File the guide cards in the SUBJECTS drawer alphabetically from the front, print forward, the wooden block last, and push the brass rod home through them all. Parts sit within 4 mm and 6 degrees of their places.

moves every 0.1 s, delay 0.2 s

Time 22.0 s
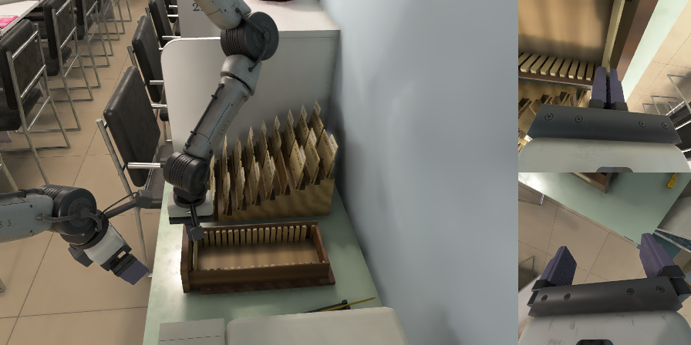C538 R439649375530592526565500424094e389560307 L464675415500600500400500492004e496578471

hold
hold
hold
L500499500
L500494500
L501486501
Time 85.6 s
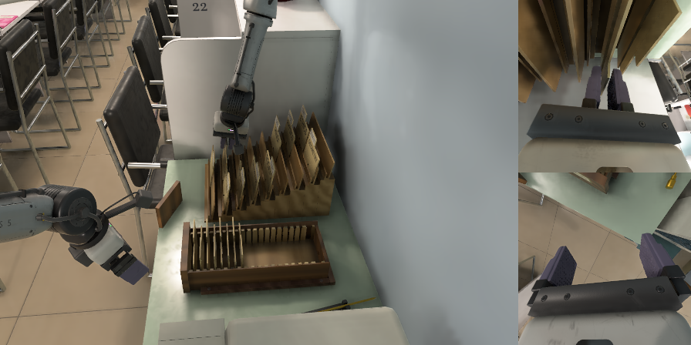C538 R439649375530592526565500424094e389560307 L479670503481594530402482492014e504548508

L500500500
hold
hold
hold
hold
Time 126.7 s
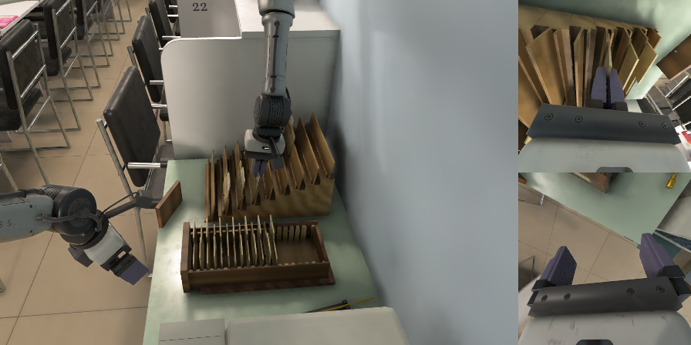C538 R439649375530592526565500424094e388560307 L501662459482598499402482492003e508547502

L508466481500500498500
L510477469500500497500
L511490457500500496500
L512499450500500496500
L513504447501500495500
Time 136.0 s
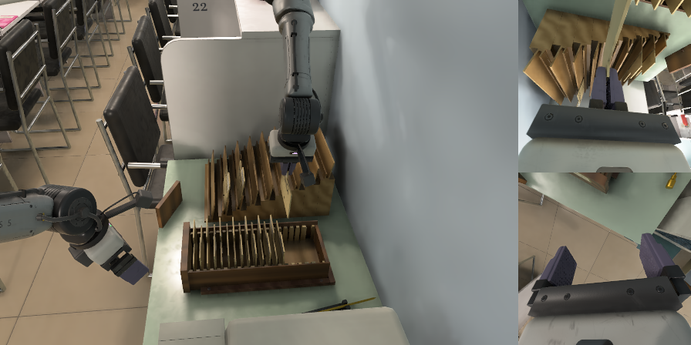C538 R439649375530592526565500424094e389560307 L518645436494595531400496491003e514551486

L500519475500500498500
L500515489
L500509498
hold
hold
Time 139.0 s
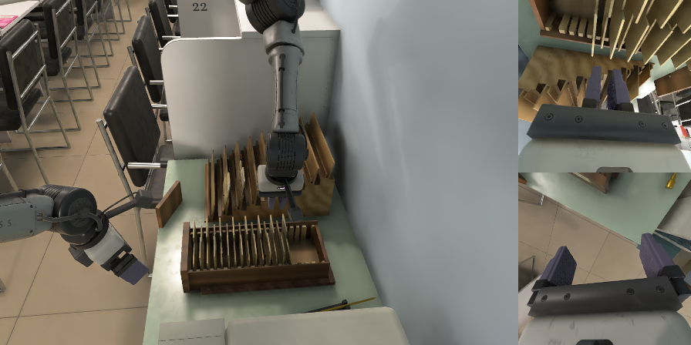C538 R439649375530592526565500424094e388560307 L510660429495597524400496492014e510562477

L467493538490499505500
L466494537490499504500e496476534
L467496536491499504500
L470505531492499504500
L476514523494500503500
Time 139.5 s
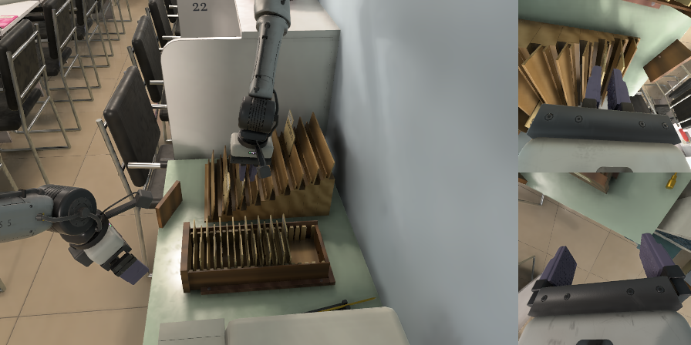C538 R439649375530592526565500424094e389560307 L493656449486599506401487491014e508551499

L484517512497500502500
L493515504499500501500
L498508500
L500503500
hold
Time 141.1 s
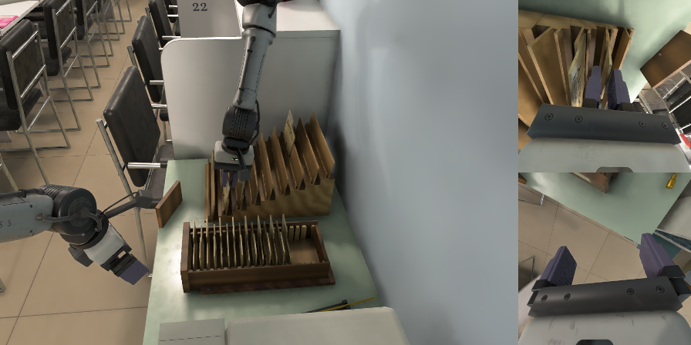C538 R439649375530592526565500424094e388560307 L482670457482598499402482492014e502557502

L501500500500499500486
hold
hold
hold
hold
hold
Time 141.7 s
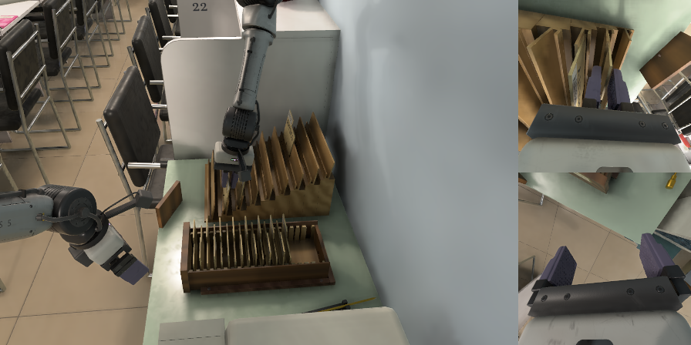C538 R439649375530592526565500424094e388560307 L482670457482598499402482491014e502557502

hold
hold
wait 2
L500493500
L501484500
L504471500
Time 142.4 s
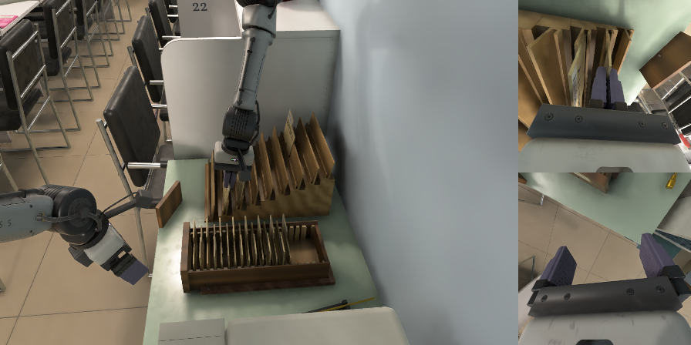C538 R439649375530592526565500424094e388560307 L482670457482598499402482491003e502557502

L506459499
L509452495
L512451491500501499500
L518456481500500498500
L524464473500500497500
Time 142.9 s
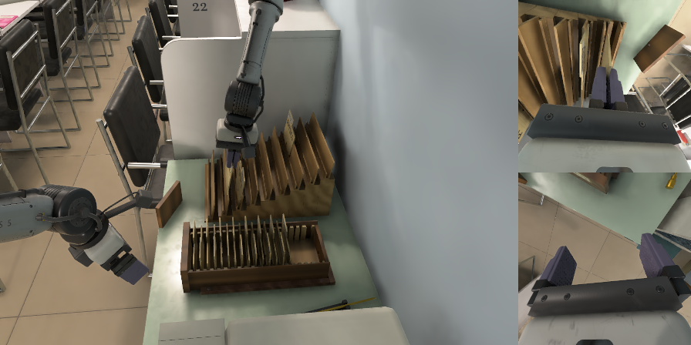C538 R439649375530592526565500424094e388560307 L485651456483599499402483491003e506545507

L529480464500500497500
L532494459500500496500
L533503456500500496500
L533506457501500495500
L533508457501500495500e508522466
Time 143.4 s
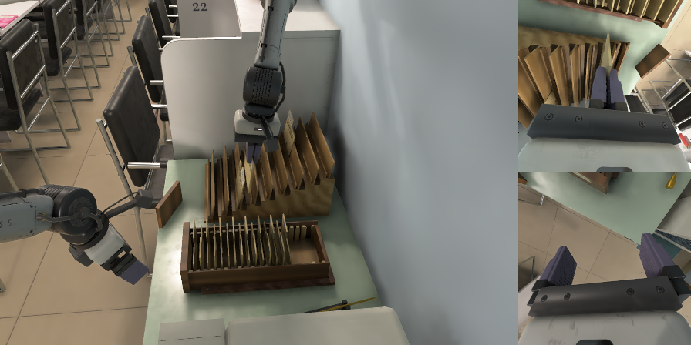C538 R439649375530592526565500424094e388560307 L499639438489599499401489492003e511541504

L533510457500500495500
L533512458500500496500
L531515460500500496500
L525523467500500496500
L517530477500500497500
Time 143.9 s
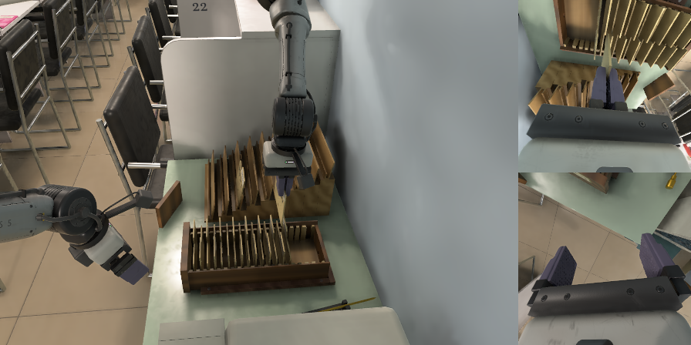C538 R439649375530592526565500424094e388560307 L516644415496600500400496492002e513553486

L508528489
L503520497500500499500
L501511501
hold
hold
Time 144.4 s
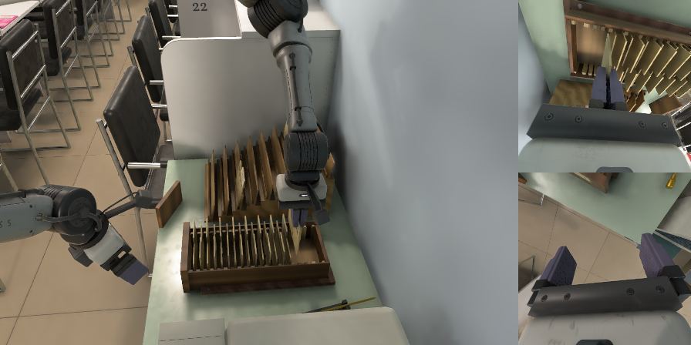C538 R439649375530592526565500424094e388560307 L523656407500600500400500491002e511562473

hold
L500506500
L500513500501500500500
L500519500
L500522500
L500525501
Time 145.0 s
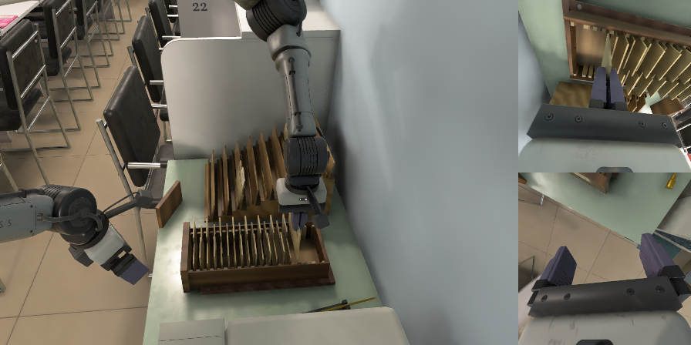C538 R439649375530592526565500424094e389560307 L523659407500600500400500491002e510564471

L499528500
L499525500
L500518500500500499511
L501509500
hold
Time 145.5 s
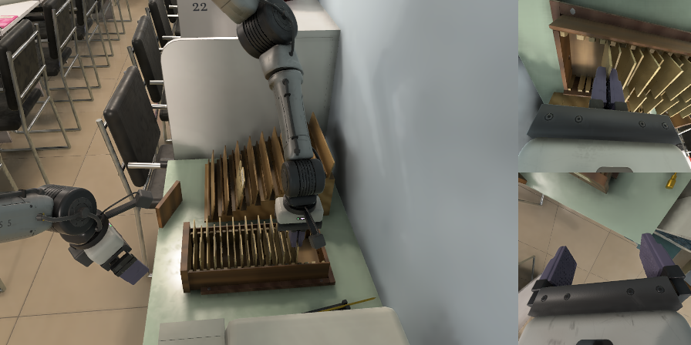C538 R439649375530592526565500424094e389560307 L522673407499600501400499491002e505571464

hold
hold
hold
hold
hold
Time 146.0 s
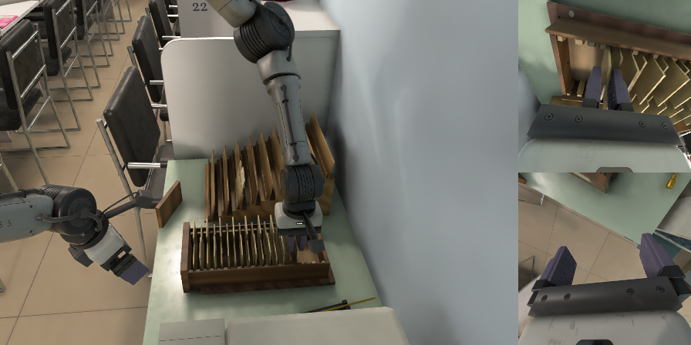C538 R439649375530592526565500424094e388560307 L523675407500600501400500491013e504572463

L500492501
L500483502e509489510
L502472507e514482518
L501466515501500501500
L501471532503501503500
L501479547504501504500
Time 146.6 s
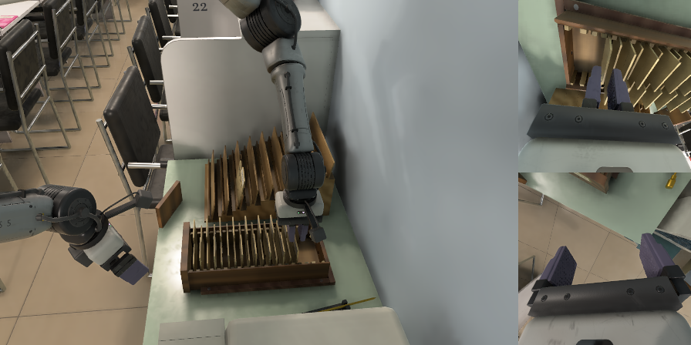C538 R439649375530592526565500424094e388560307 L523666408501600501400501491013e507568467

L502485556505500504500
L502487557505500503500
L502488556505500503500
L502487556504501504500
L502487557505501504500
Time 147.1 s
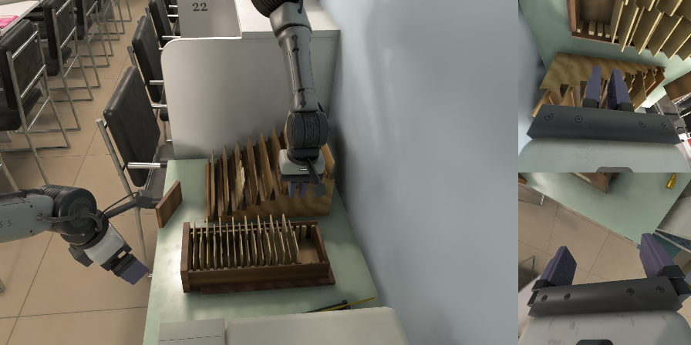C538 R439649375530592526565500424094e388560307 L524656434495599509400496492013e512555486

L502487556505500504500
L501487555505500504500
L502487556505500503500
L502487556505500503500
L502487556504501504500
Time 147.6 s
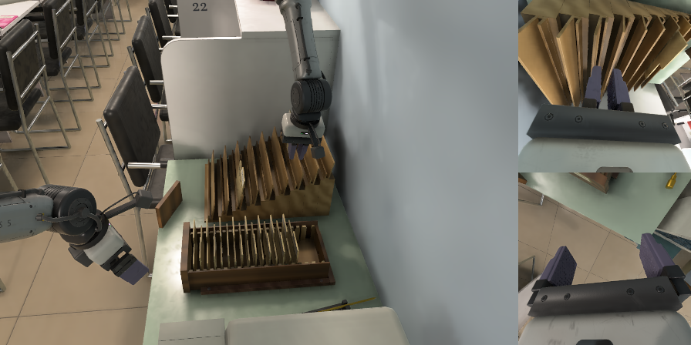C538 R439649375530592526565500424094e388560307 L526649464489598518401490492013e512541502

L502486556504501504500
L502487556505500503500
L502489554505500503500
L501492548504500503500
L500499534503500502500
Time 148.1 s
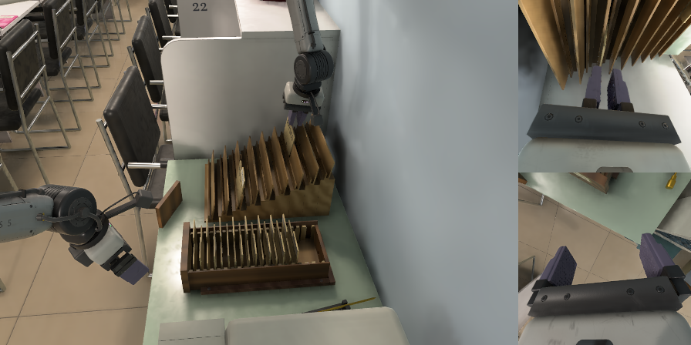C538 R439649375530592526565500424094e388560307 L528642494483595526401485492013e510528512

L499506519502500501500
L499506507
L499502502
hold
hold
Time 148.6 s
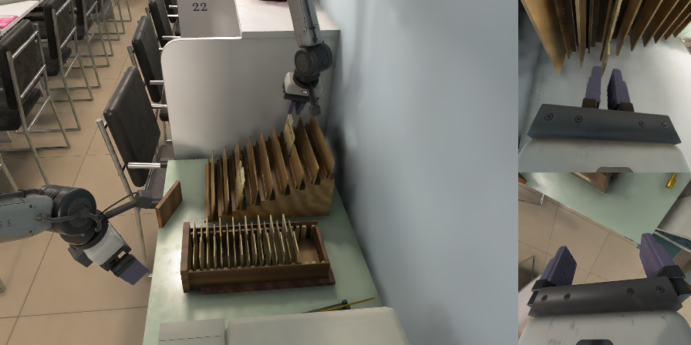C538 R439649375530592526565500424094e388560307 L528642507481594529402483491013e509525514

L500504499
L499508499
L498514499
L497517499500501501500
L497516499
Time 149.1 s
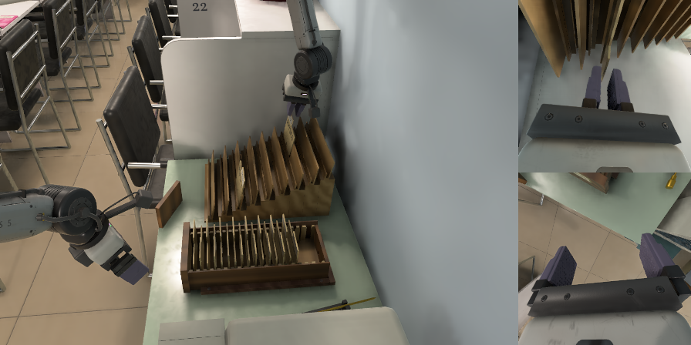C538 R439649375530592526565500424094e388560307 L528644507481594529402483491013e509526514

L498511499
hold
hold
L500500500500500499486
hold
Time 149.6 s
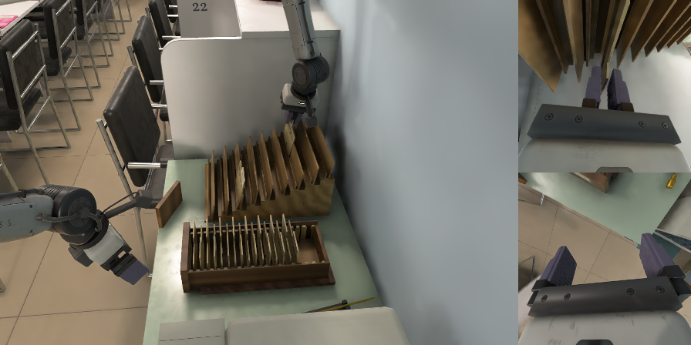C538 R439649375530592526565500424094e389560307 L526650507480593530402482492013e508532512

hold
hold
hold
hold
hold
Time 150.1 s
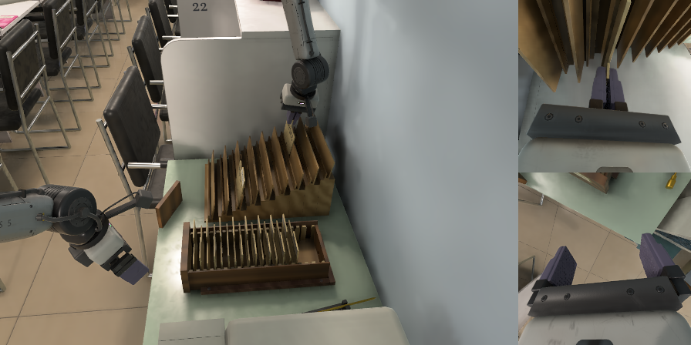C538 R439649375530592526565500424094e388560307 L526650507481594530402483492003e508532512

hold
L501493500
L502484500
L503471496
L503463489
L503466475500500499500
L502477461500500498500
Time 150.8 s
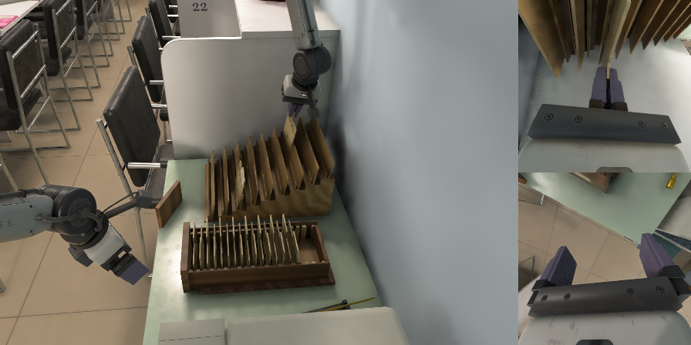C538 R439649375530592526565500424094e388560307 L527641505481594530402483492003e509526514

L500489450500500498500
L499498446501500497500
L499503445501500497500
L500505445500500497500e508524481
L500506446500500497500
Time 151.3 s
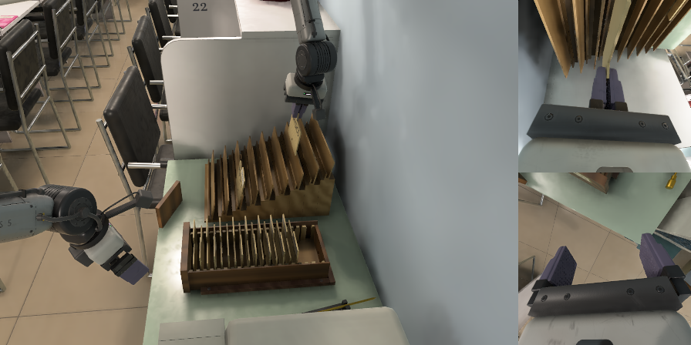C538 R439649375530592526565500424094e388560307 L527633482485594531401487492003e510523513

L500507446500500497500
L498509447500500497500
L499510446500500496500
L499512447500500497500
L500513447500500497500
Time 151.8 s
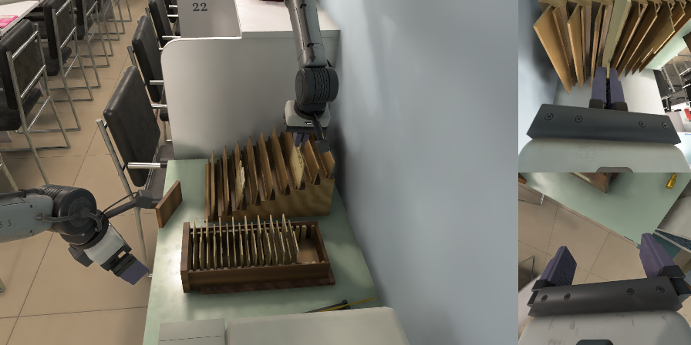C538 R439649375530592526565500424094e389560307 L526637454490595531401493492003e514538501

L500515448500500497500
L499517449500500497500
L499525458500500497500
L499531469
L499528484500500499500
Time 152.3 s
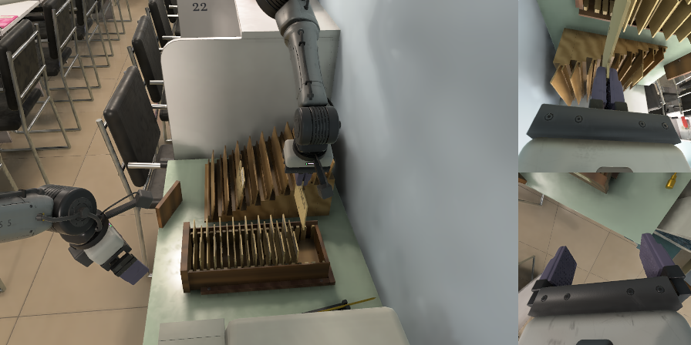C538 R439649375530592526565500424094e389560307 L525645426495595531400498492003e514554481

L500520494500500499500e496509486
L501510500
hold
hold
L500500501
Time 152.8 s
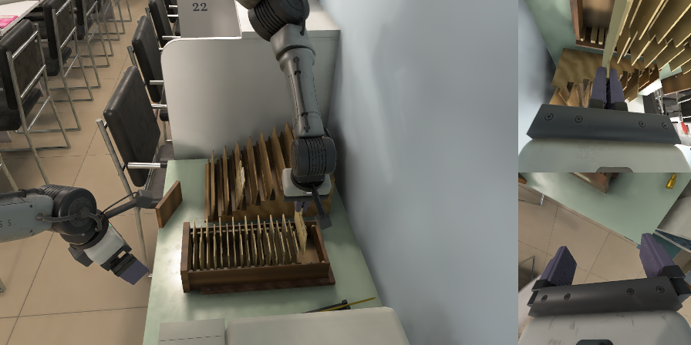C538 R439649375530592526565500424094e389560307 L525656420497595531400500492003e511563469

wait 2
L500507500
L500514500
L500519500
L500521500500500499500
L500525500
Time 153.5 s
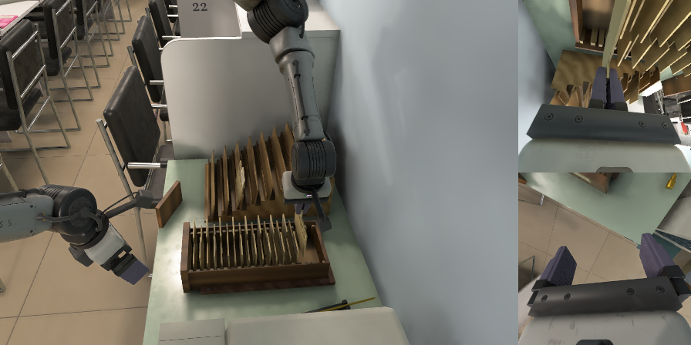C538 R439649375530592526565500424094e389560307 L525659420497595531400500492003e511564468

L499528500
L500525500
L500518500500500500511
L501509500
hold
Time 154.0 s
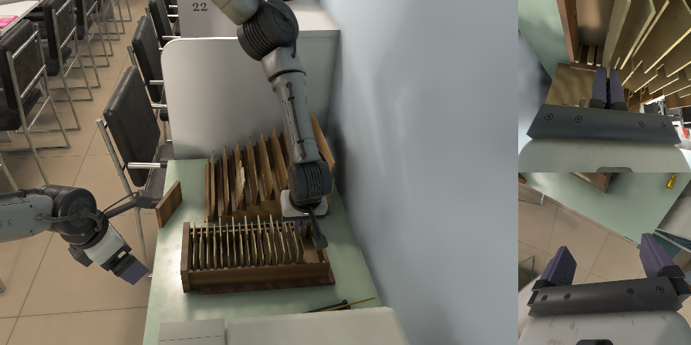C538 R439649375530592526565500424094e389560307 L525672420497595531400500492003e505571461

hold
L500500500
hold
hold
L500500500
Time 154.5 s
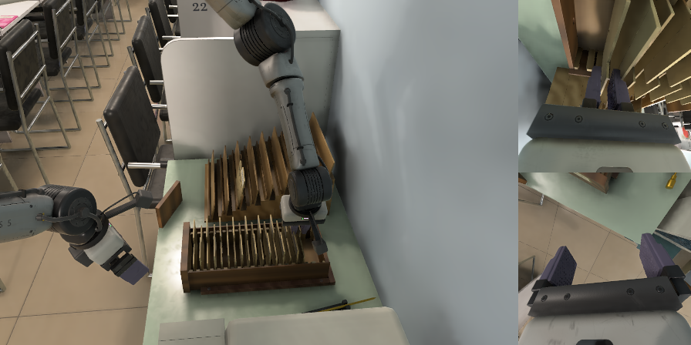C538 R439649375530592526565500424094e389560307 L525674420497595531400500491014e504572459

hold
hold
L500493500
L499484501
L497473505499500500500
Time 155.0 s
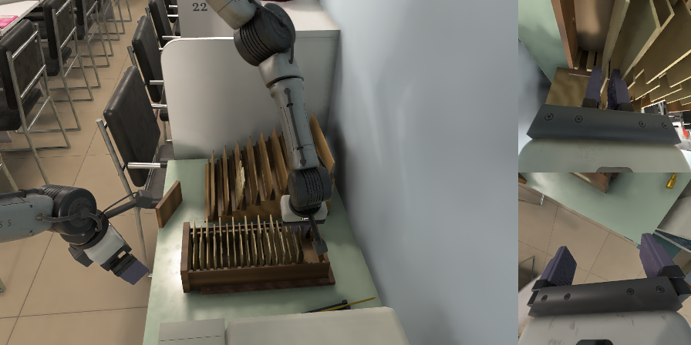C538 R439649375530592526565500424094e388560307 L525674420497595531400500491014e504572459

L491468511497500501500
L481474523494500503500
L471484534492499504500e504478550
L466491540490499505500e500477550
L464493542490499505500
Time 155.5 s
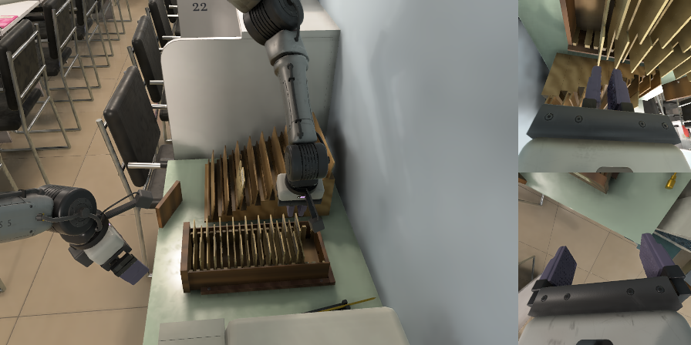C538 R439649375530592526565500424094e388560307 L521661425496596527400498492014e509565474

L464493542490499505500
L464494541489499505500
L466496539489499505500
L469498536491499505500
L477503525494499504500
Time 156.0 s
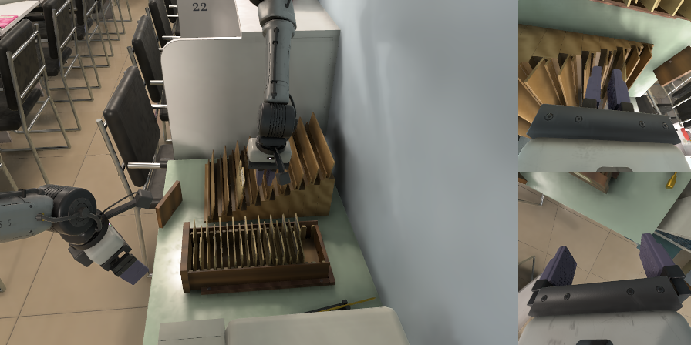C538 R439649375530592526565500424094e388560307 L503657447488599509401488491014e508552499

L487508513497500502500
L494507504
hold
L501500501500500500500
L501500500
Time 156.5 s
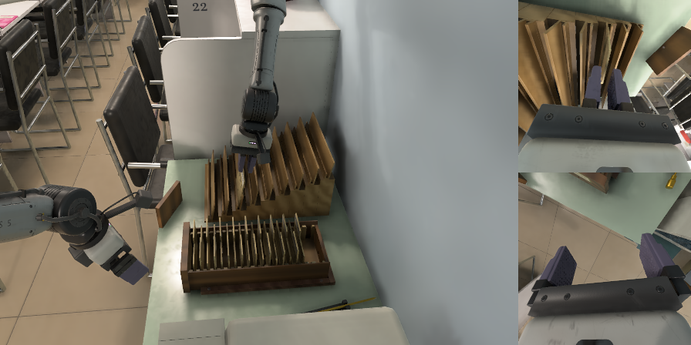C538 R439649375530592526565500424094e388560307 L493659458482598499402482492014e505547507

L500501500
L498508500
L498515500
L497518499
L497516499
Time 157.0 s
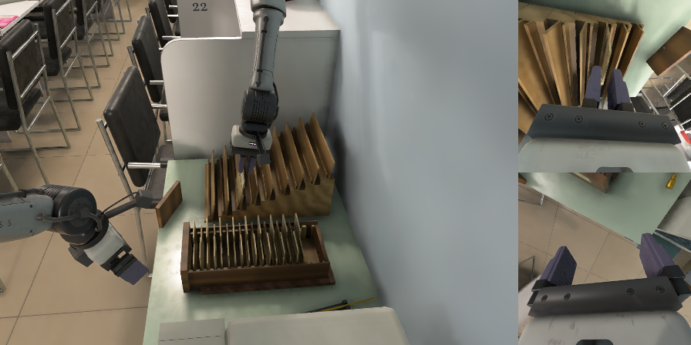C538 R439649375530592526565500424094e388560307 L493660458482598499402482492014e505548506

L498510500
hold
hold
L500500500500500500486
hold
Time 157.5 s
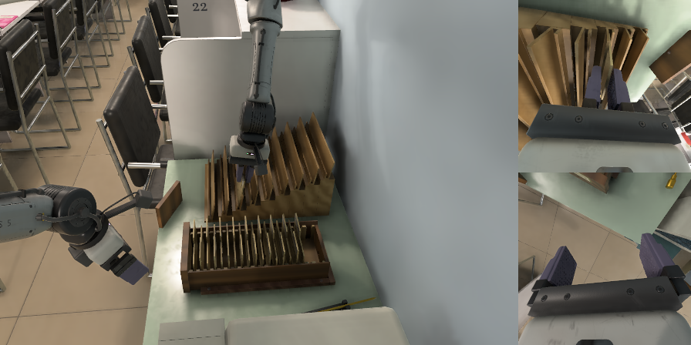C538 R439649375530592526565500424094e388560307 L492667458482598499402482492014e503553504

hold
hold
hold
hold
hold
hold
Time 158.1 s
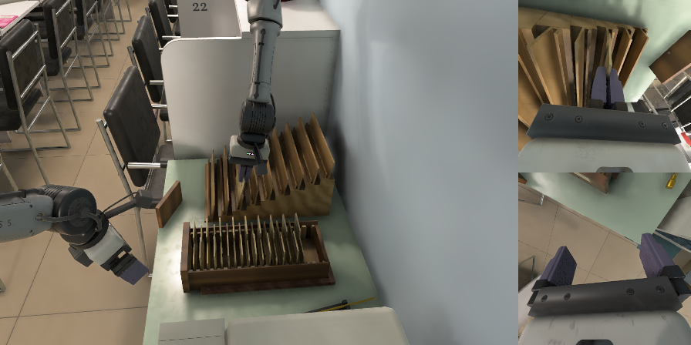C538 R439649375530592526565500424094e388560307 L492667458482598499402482492003e503553504

L501494500
L502485500
L504472499
L506463497
L512458491500500499500
L517460482500500498500
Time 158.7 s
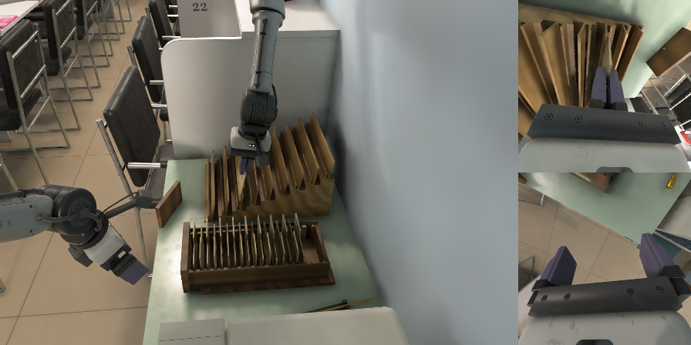C538 R439649375530592526565500424094e388560307 L493658458482598499402482492003e504549506

L523471471500500497500
L528484463500500497500
L530492458500500496500
L531496458500500496500e509516475
L531498458501500496500
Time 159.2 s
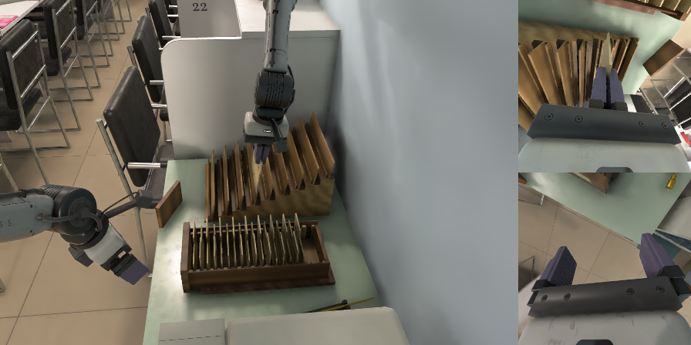C538 R439649375530592526565500424094e388560307 L504643444487599499401487492003e509541506

L532498458501500495500
L531498458500500495500
L531500459500500496500
L529506462500500496500
L526513465500500496500
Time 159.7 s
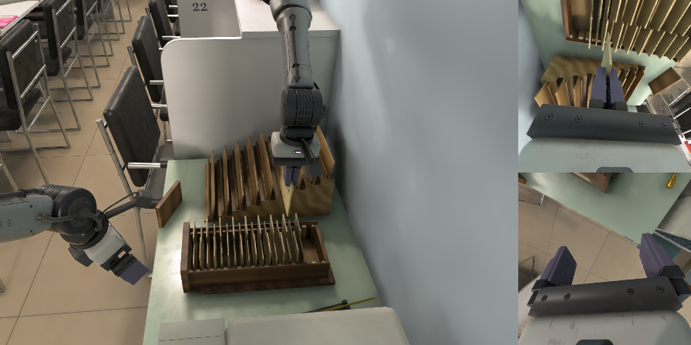C538 R439649375530592526565500424094e388560307 L520642422495600500400495492003e513550491

L518525475500500497500
L511533485500500498500
L504530494
L501520499
L501510501
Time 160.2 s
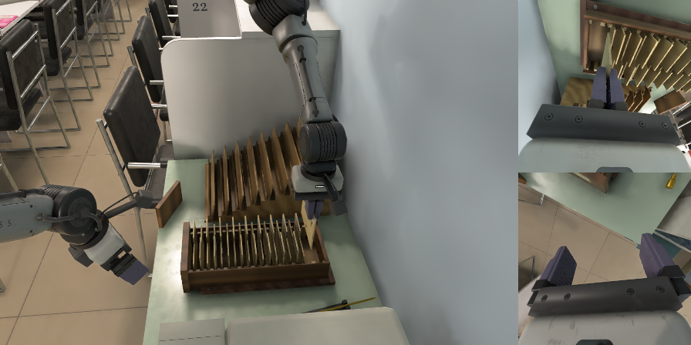C538 R439649375530592526565500424094e389560307 L530653408499600500400499492003e512561474

hold
hold
hold
L499506500
L499513500501499499500
L498519500
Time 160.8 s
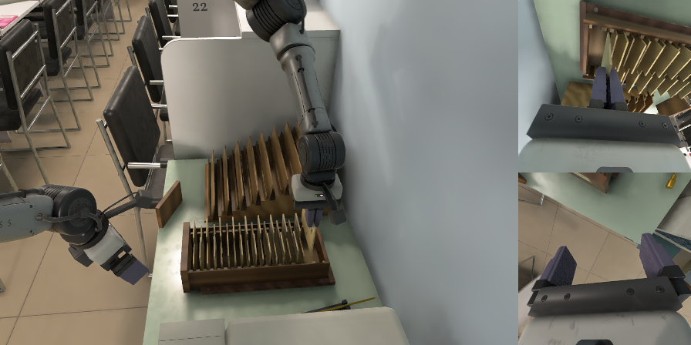C538 R439649375530592526565500424094e388560307 L531657408500600500400500492003e510564472

L499521501
L500525501
L500527500
L500524499
L500518500500500500511
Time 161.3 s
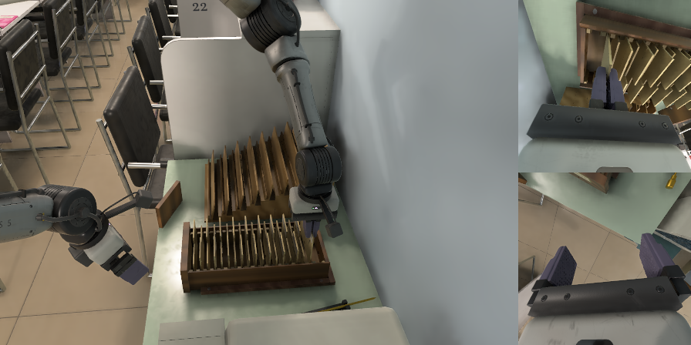C538 R439649375530592526565500424094e388560307 L530667408500600501400500491003e507569467

L500510500
hold
L500500500
hold
hold
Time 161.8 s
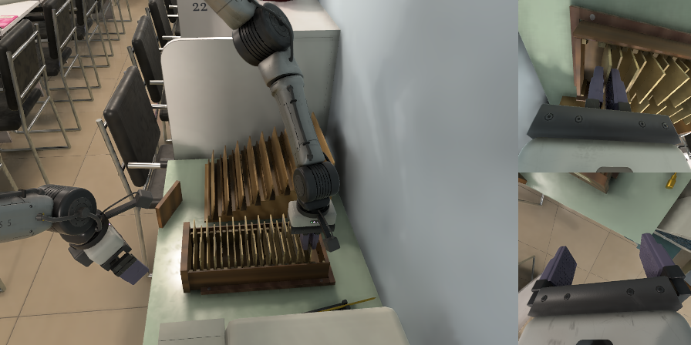C538 R439649375530592526565500424094e389560307 L530675408500600501400500491013e503573461

hold
hold
L500493500
L500485500e509490509
L497476502500501500500
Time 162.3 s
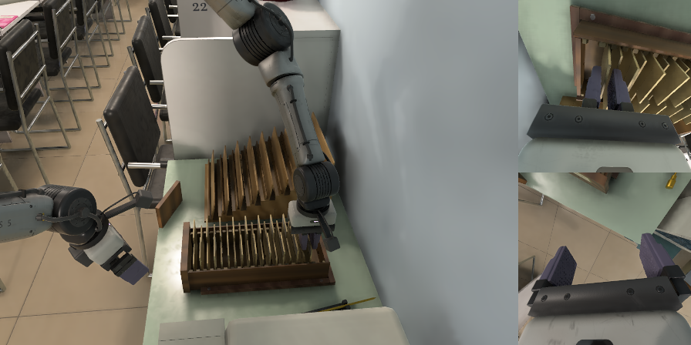C538 R439649375530592526565500424094e388560307 L530675408500600501400500491014e503573461

L492471506500502500503
L479479513500503500500
L467490520500504500500
L457499524500505501500
L455502526500506501500
